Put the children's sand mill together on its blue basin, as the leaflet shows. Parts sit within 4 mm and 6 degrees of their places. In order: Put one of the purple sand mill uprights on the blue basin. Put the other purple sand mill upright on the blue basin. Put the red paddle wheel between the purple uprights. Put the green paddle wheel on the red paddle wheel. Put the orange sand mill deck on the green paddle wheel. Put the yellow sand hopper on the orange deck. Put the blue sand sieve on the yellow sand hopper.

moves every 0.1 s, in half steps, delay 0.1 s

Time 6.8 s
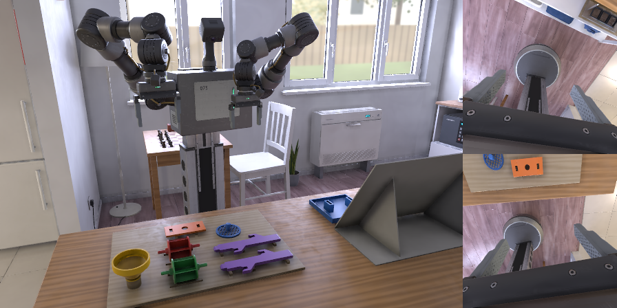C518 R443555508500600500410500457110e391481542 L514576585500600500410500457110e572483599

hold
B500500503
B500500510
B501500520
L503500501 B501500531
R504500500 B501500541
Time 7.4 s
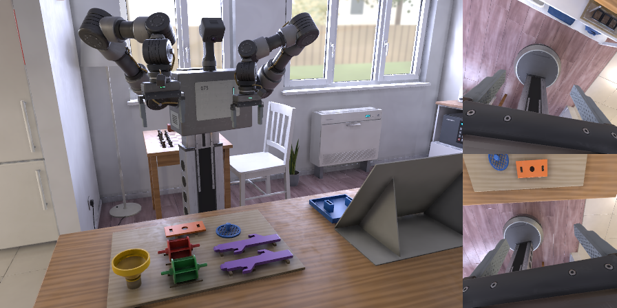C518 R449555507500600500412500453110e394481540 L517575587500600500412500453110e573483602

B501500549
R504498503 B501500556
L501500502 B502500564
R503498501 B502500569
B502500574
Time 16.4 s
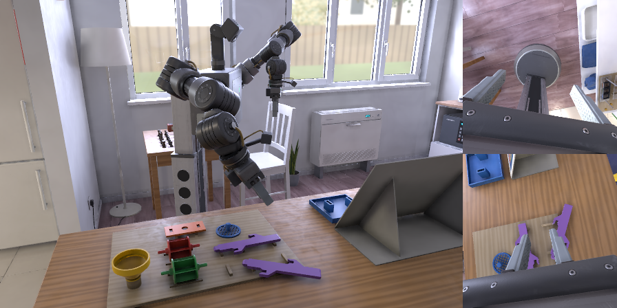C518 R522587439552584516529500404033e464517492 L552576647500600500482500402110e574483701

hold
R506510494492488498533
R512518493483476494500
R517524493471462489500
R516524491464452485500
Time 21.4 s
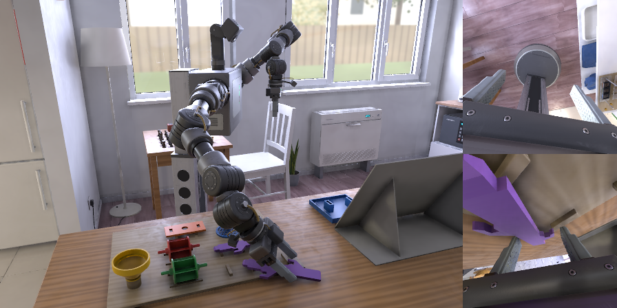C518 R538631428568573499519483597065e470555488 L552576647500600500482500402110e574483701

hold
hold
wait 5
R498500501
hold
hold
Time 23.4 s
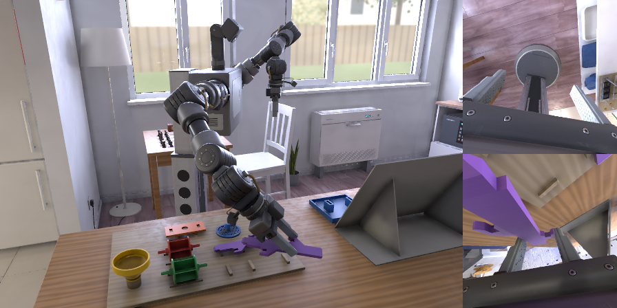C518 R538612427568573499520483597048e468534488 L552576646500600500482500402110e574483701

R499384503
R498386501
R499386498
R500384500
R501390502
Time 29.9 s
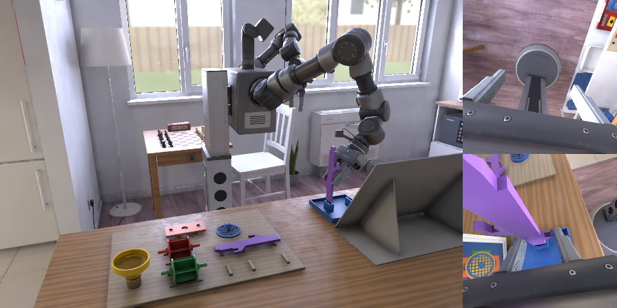C518 R581608510435573480472501596048e598500531 L582576677500600500521500402110e582483736

R500512500
R500512500
R498512501
R498512501
R498512501
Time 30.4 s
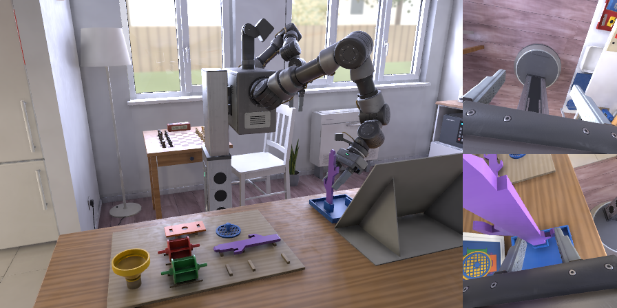C518 R581611510435574480471501596048e599502530 L582576677500600500521500402110e582483736

R498512501
R498512501
R498512501
R498512501
R500512500
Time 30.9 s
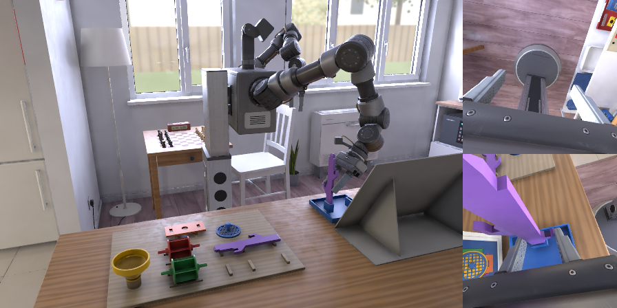C518 R581614510435574480471501596048e600505530 L582576677500600500521500402110e582483736

R500512500
R498510501
hold
hold
R497500499501500502518
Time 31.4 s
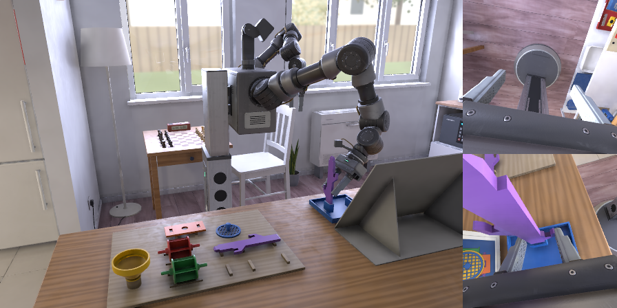C518 R581616510435573480471501596048e601507529 L582576677500600500521500402110e582483736

hold
hold
R500500500
hold
hold
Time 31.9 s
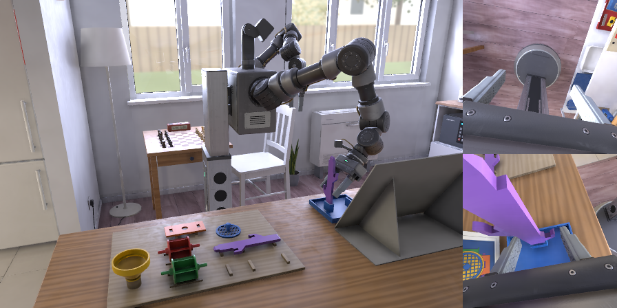C518 R581617510435573480471501596066e602507529 L582576677500600500521500402110e582483736

R511488503
R523474505
R540450503499500498500
R549434493500500496500e485462510
R550424466503500489500e458452491
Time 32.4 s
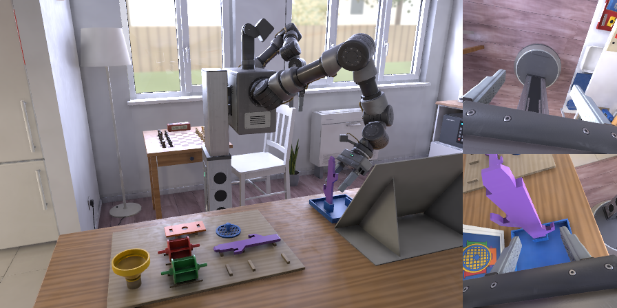C518 R586610510435574480471501596066e602504532 L582576677500600500521500402110e582483736

R541426441507500480500
R527432421510500469500
R514442417512500464500
R490454421511500462500
R463468429509500463500
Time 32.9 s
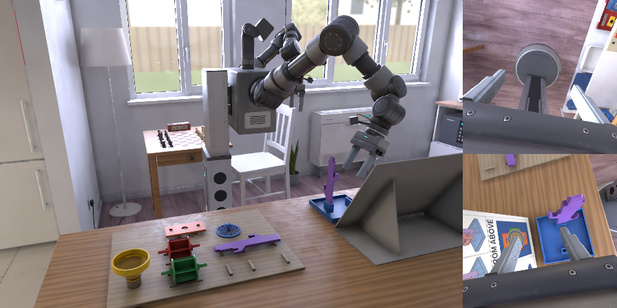C518 R594593494454588486472500596066e585491526 L582576677500600500521500402110e582483736

R434486438511500462500
R415502449512498459500
R405512456513498458500
R404514462513500458500
R403514465513500458500
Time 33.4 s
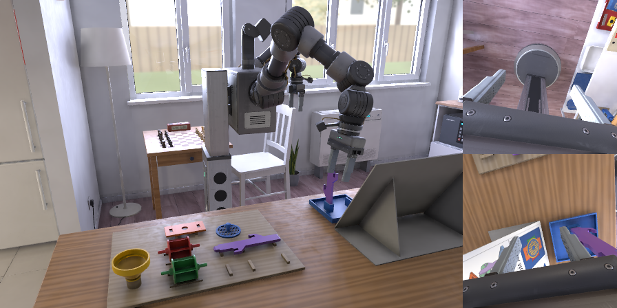C518 R576592481486599496471500596066e547486515 L582576677500600500521500402110e582483736

R401514466513500457500
R401512466513500457500
R400512464513500458500e375532514
R399512462513500458500
R401510461512500459500
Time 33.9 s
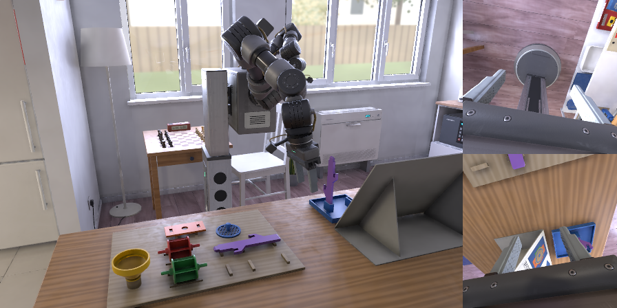C518 R552595472523597507471500596066e510492515 L582576677500600500521500402110e582483736

R403510465512502459500
R403512465513500458500
R403518465513500457500
R408526466512500459500
R422546470512500464500
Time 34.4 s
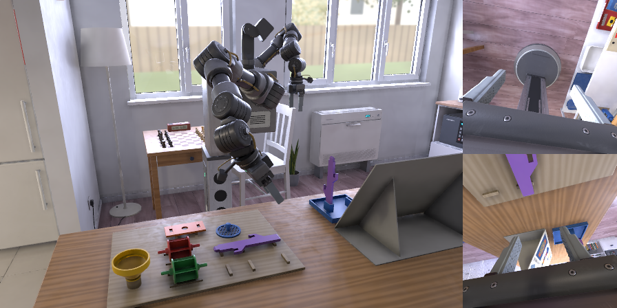C518 R528599463556581516471500596066e488509517 L582576677500600500521500402110e582483736

R441566476510500469500
R464580485505500481500
R483582494502500492500
R496566497501500497500
R500542500
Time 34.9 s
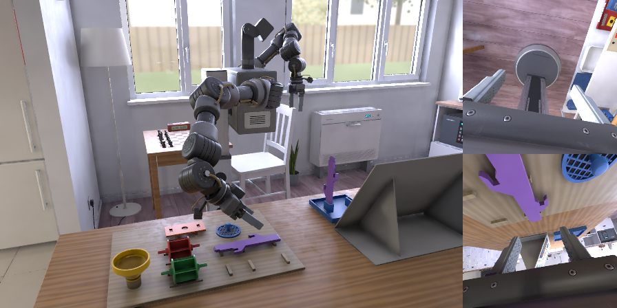C518 R516616459570568521471500596066e484535512 L582576677500600500521500402110e582483736

R500520500
hold
hold
hold
R500510500
R500522500
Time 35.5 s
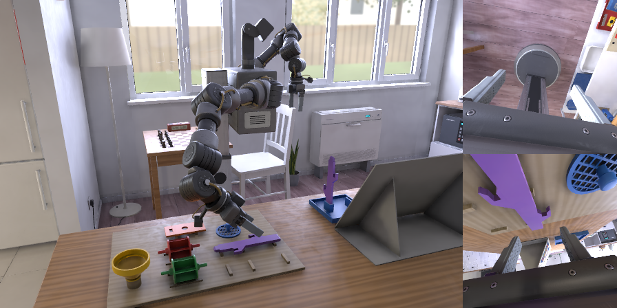C518 R516620459570568521471500596066e485540511 L582576677500600500521500402110e582483736

R501538502
R498546501501500502500
R498542501
R500528500
R500514500
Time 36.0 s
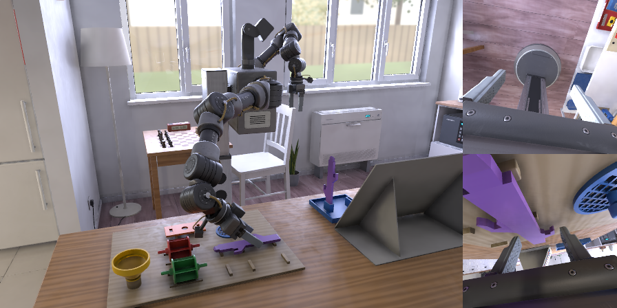C518 R516629459570568521471500596066e487546510 L582576677500600500521500402110e582483736

hold
hold
R500498500500500500467
hold
R500500500
hold
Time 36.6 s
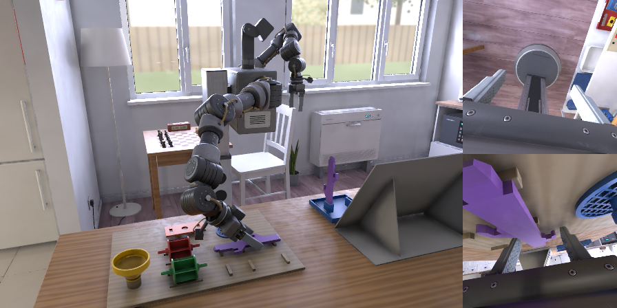C518 R516630459570568522471500596064e487548510 L582576677500600500521500402110e582483736

hold
hold
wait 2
R500484500
R500462500
R498428501498500501500
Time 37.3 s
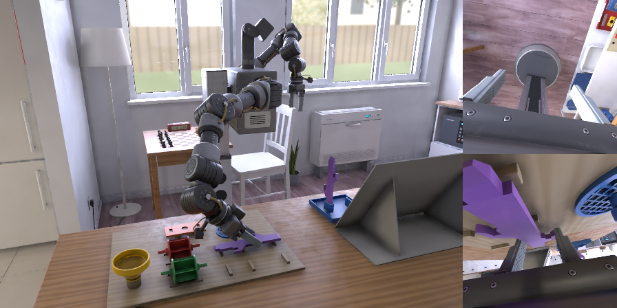C518 R516628459570569521471500596048e487547510 L582576677500600500521500402110e582483736

R499402503499500503500
R496386502497500511500
R496382502495500516500
R497382499493500524500
R503386501491500530500e525380525
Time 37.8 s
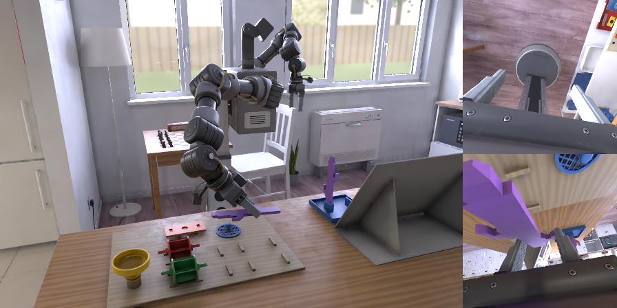C518 R516604459563575519471500596048e484525514 L582576677500600500521500402110e582483736

R517400506491500530500
R538418511491500530500
R565446519491500530500
R587474525492500532500
R601498529491500533500
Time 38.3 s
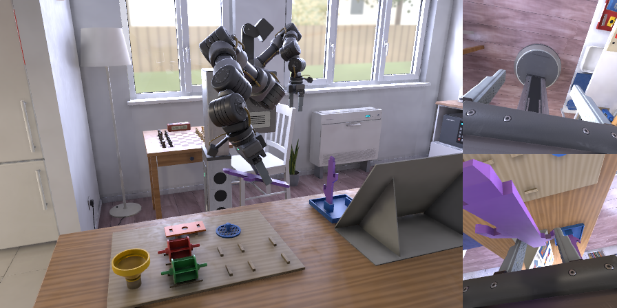C518 R525584461541590513472499596048e493498520 L582576677500600500521500402110e582483736

R605512529489498534500
R608518530489498534500
R606518531491500533500
R609516531490500535500
R606516531489500534500
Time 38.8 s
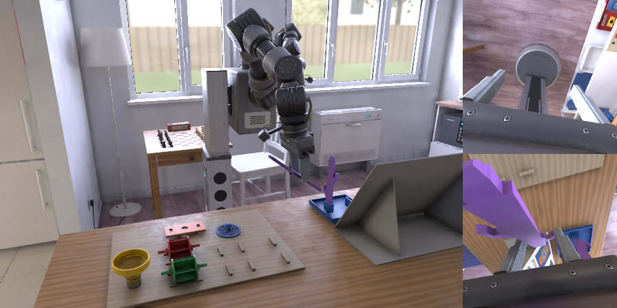C518 R551587468513599505472499596048e513486519 L582576677500600500521500402110e582483736

R606516531489500534500
R608516530489500534500
R609514531490500535500
R606514531489500534500
R609514531489500534500
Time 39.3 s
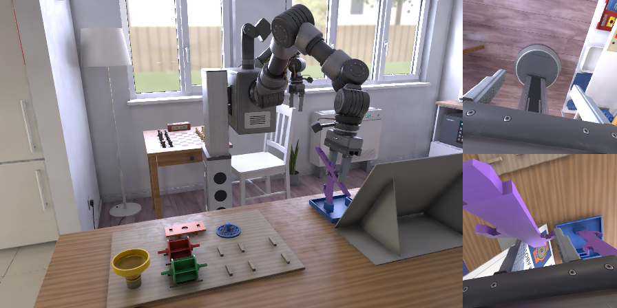C518 R577590475483598496472499596048e547484517 L582576677500600500521500402110e582483736

R607514532489500534500
R605514533491500533500
R602514535491500533500e656566551
R590512546491500533500e641566561
R572510563491500530500
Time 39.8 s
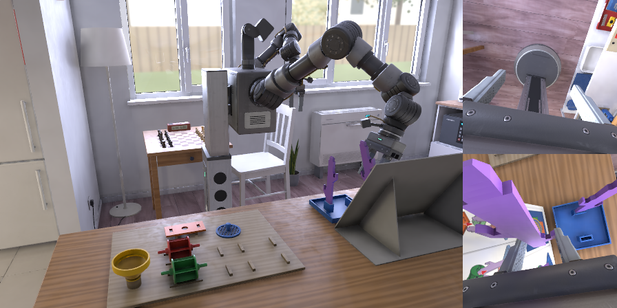C518 R603594483455589487472500596048e587494525 L582576677500600500521500402110e582483736

R540506585490500528500e591532573
R510502600492500527500e561518560
R480504609493500524500e530502538
R463512607496500518500
R456530586499500510500
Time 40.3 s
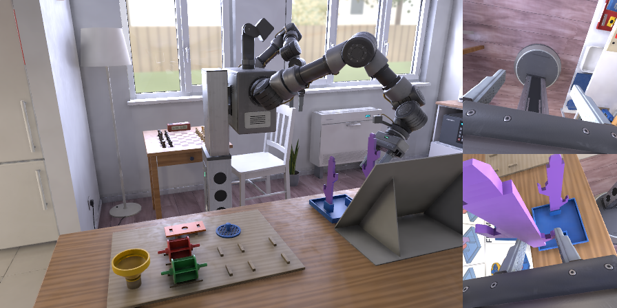C518 R608596506437575481472500596048e608502540 L582576677500600500521500402110e582483736

R456548556
R467550527
R479538507
R490522499
hold
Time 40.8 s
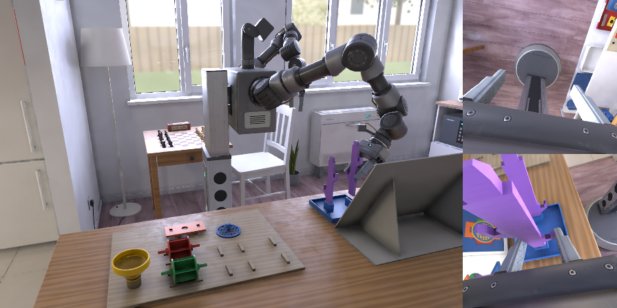C518 R601605516434573481472500596048e607504537 L582576677500600500521500402110e582483736

hold
hold
hold
R500502500498500501500
R500506500
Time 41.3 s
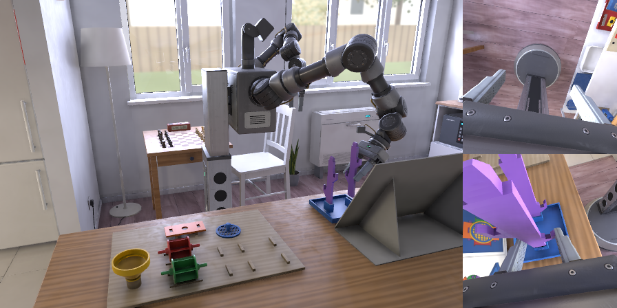C518 R600606516435573481472500596048e607505536 L582576677500600500521500402110e582483736

R500510500
R500510500
R498512501
R498512501
R498512501
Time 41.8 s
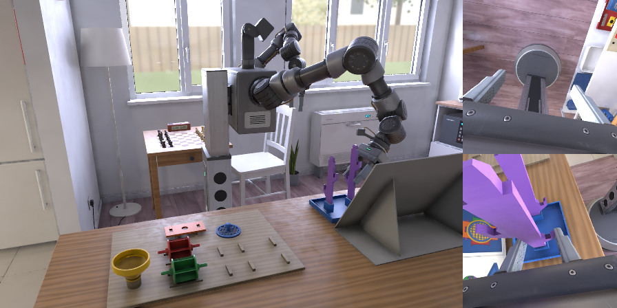C518 R600609516434573481472500596048e608507537 L582576677500600500521500402110e582483736

R500512500
R500512500
R500512500
R500512500
R500512500
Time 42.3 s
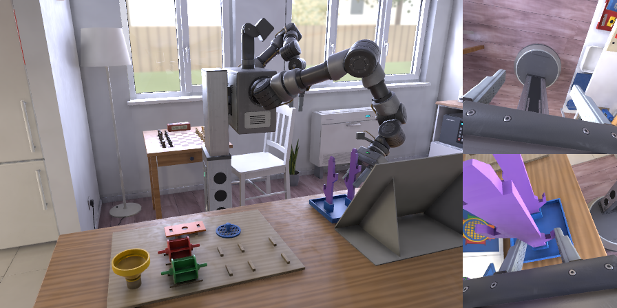C518 R600612516434573481472500596048e609509536 L582576677500600500521500402110e582483736

R500512500
R498512501
R498512501
R500512500
R500510500
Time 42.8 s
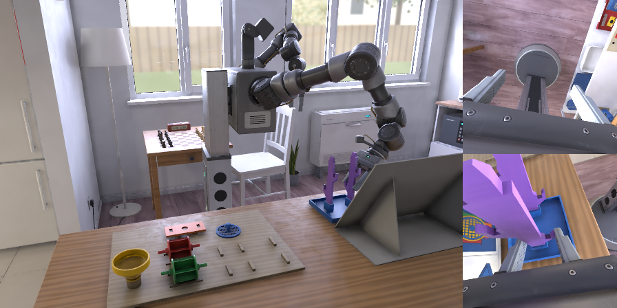C518 R600615516434573481472500596048e610511536 L582576677500600500521500402110e582483736

hold
hold
R498500501500500500518
hold
hold
hold
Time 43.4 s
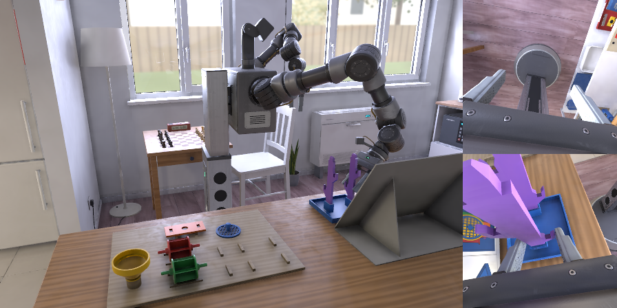C518 R600616516434573481472500596058e610512536 L582576677500600500521500402110e582483736

hold
hold
R500500500
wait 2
R511488503
R521472509
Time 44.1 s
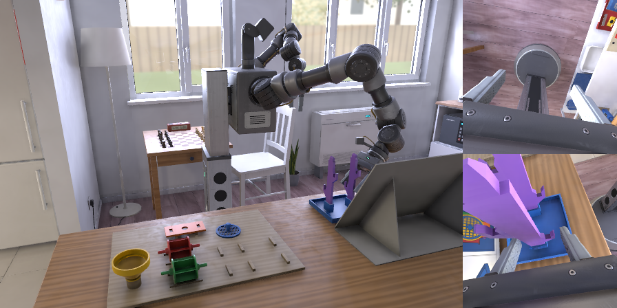C518 R600616516434573481472500596066e610512536 L582576677500600500521500402110e582483736

R533452523
R535438542
R517434568
R494436588
R478444592
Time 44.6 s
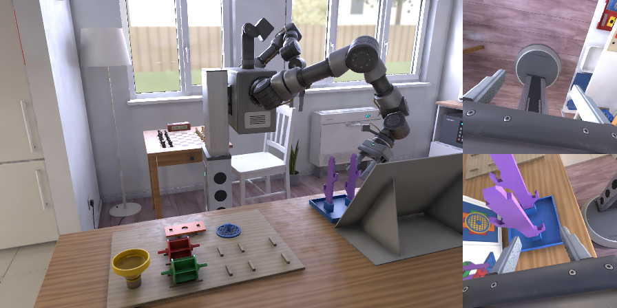C518 R606605523434573481472500596066e611504543 L582576677500600500521500402110e582483736

R475454583
R480468563
R487480542
R493490520
hold
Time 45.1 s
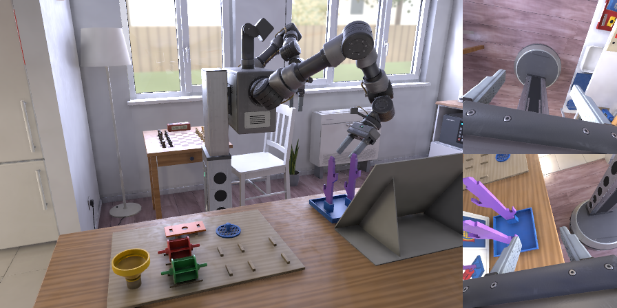C518 R602594541435573480472501596066e607494546 L582576677500600500521500402110e582483736

hold
hold
B497500500
B488500498
B476500495
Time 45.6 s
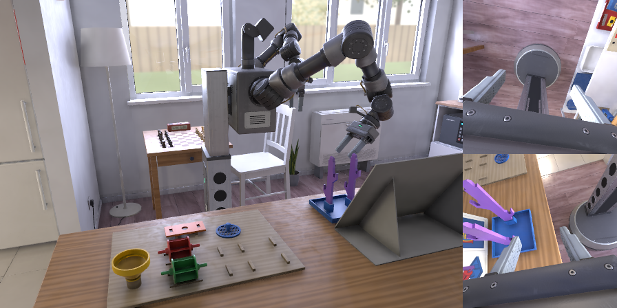C518 R601594542434573481472500596066e606494546 L581576677500600500521500402110e581483736

B463500492
B453501490
B444501488
B439501489
B437501490
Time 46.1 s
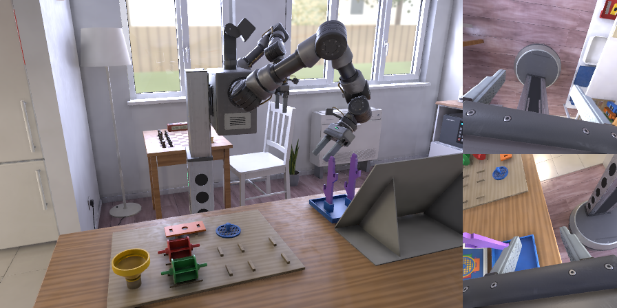C518 R574594534434573483475500597066e583494540 L558576670500600500518500402110e563483730

B437501490
B439501491
B445501492
B453501493
B462500495
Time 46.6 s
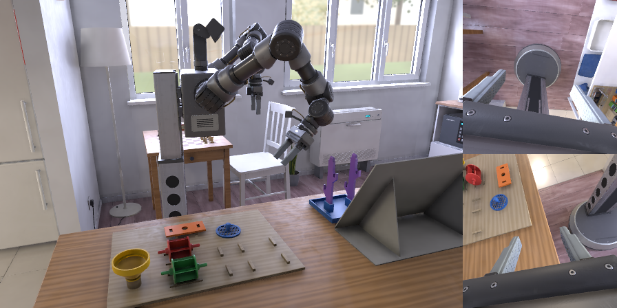C518 R538594526433573485479500598066e547494530 L527575662500600500514500401110e534483721

B474500497
B488500498
hold
hold
hold
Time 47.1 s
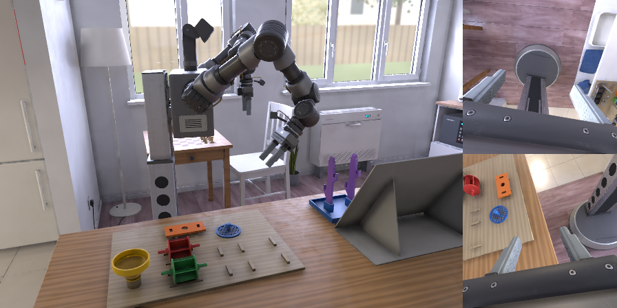C518 R528594524433573486480500598066e533494528 L518576660500600500513500401110e523483719

hold
hold
hold
hold
R491502489499500498508
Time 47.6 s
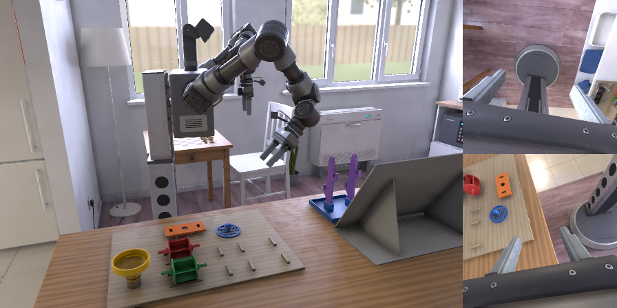C518 R528594524433573486479500598066e534494528 L518576660500600500513500401110e523483719

R476502472496504497500
R455504447489512488500
R441506425479522479500
R429510413475532471500
R426512408470538466500e374486417
